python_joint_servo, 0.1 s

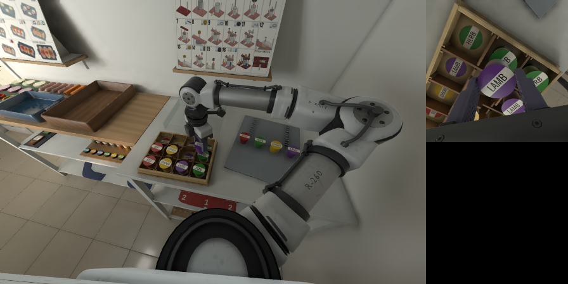R joints 54 109 -82 127 109 -86 125, 605 76 104, 0 -1 -100, -79 -61 1, 48. Torso joints 606. Base. Camera 248 5 534, 65 4 -76, 6 -100 0
arm.servo_j([0.948, 1.895, -1.430, 2.208, 1.911, -1.497, 2.187])
arm.gripper.move(0.048)
torso.move(0.606)
base.move(0.000, 0.000, 0.000)

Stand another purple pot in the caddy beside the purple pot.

arm.servo_j([0.807, 1.861, -1.429, 2.171, 1.887, -1.526, 2.293])
arm.gripper.move(0.046)
